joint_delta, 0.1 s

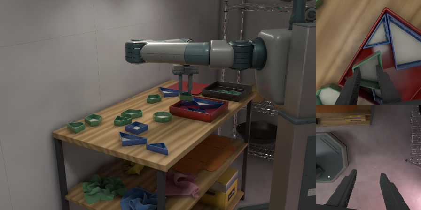R joints 126 64 -110 132 -70 89 32, 421 -319 228, 0 0 -100, 55 -84 0, 52. L joints 93 70 -96 132 -91 87 57, 436 355 90, -1 1 -100, -8 -100 -1, 35. Torso joints 627. Base. Camera -1235 878 637, 92 -21 -33, -22 -97 -1

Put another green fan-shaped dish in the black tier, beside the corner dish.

R503500502499504502499500 L512392491477509485504508 T497 B500500500
